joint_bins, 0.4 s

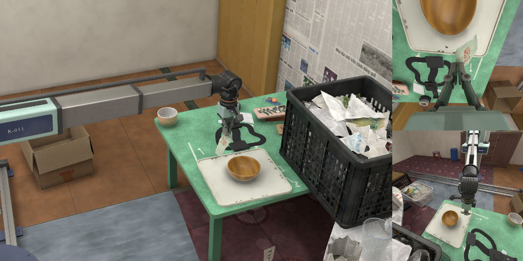R joints -10 84 252 263 0 -83 -84, 1005 170 151, 0 0 -100, -100 -7 0, 1. Torso joints 398. Camera 270 -1263 1265, 32 76 -57, 93 -38 1

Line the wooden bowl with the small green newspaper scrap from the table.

145 128 129 129 127 128 102 0 128
